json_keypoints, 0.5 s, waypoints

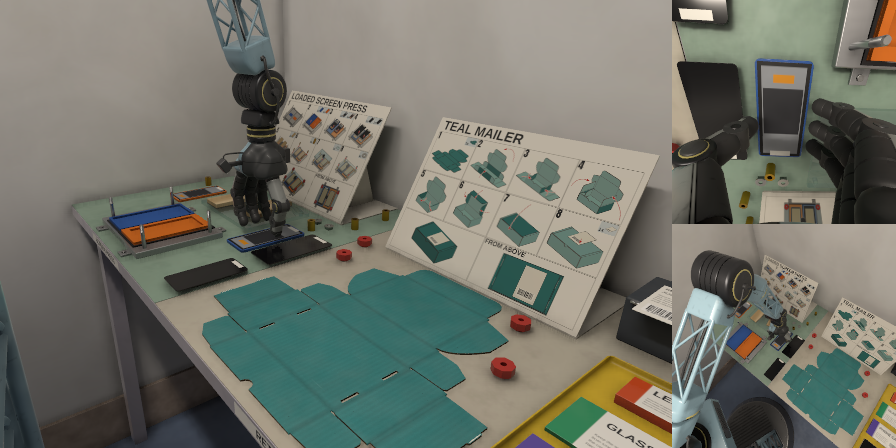R 415 -524 45, 1 0 -100, 94 35 1, 65, tips 0 -45 176, 30 43 178, 0 43 178, -30 43 178. Base. Camera -603 -370 435, 89 -28 -37, -29 -96 1
{"arm": {"points": [413.7, -523.8, 165.0, 374.7, -538.7, 44.8, 454.4, -509.1, 45.3], "thumb": [0.0, -45.4, 175.7], "index": [30.3, 42.8, 177.8], "middle": [0.0, 42.9, 177.8], "ring": [-30.3, 42.6, 177.9]}, "base": [0.0, 0.0, 0.000]}

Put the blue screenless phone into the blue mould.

{"arm": {"points": [414.3, -523.8, 145.9, 376.2, -538.6, 26.0, 452.1, -509.7, 25.8], "thumb": [0.0, -43.7, 175.3], "index": [30.3, 41.5, 177.8], "middle": [0.0, 41.6, 177.8], "ring": [-30.3, 41.3, 178.0]}, "base": [0.1, 0.0, 0.000]}
